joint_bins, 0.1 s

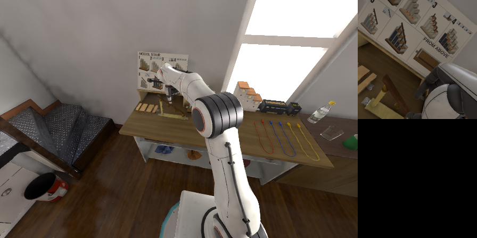R joints -32 33 72 -41 53 33, 730 356 185, 0 0 -100, 100 -2 0, 21, tips 22 37 176, 22 96 178, 9 62 105, -14 57 94, -30 56 85. Torso joints 450. Base. Camera 22 172 718, 69 12 -71, 18 -98 0

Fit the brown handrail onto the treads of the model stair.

129 129 130 131 122 126 31 128 132 128 128 124 128 128 128 128 128 128 128 128 128 128 128 128 128 128
